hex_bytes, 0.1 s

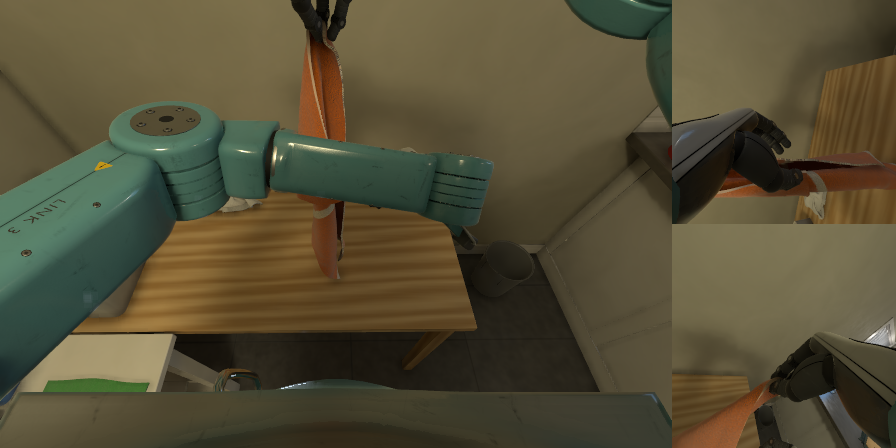R -16 165 439, 11 95 28, 61 -29 73, 0, tips 16 38 125, 22 50 126, 3 46 125. L 75 393 356, -48 84 25, -33 9 -94, 36, tips 15 -22 124, 21 -72 126, 4 -72 125. Base. Head 0 54. Camera 848, 0 81 58, 100 0 0

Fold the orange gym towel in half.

800800800800800800FFF800800800800800800800800800800800800800800800A0F800800800800800800800800800800800800800800
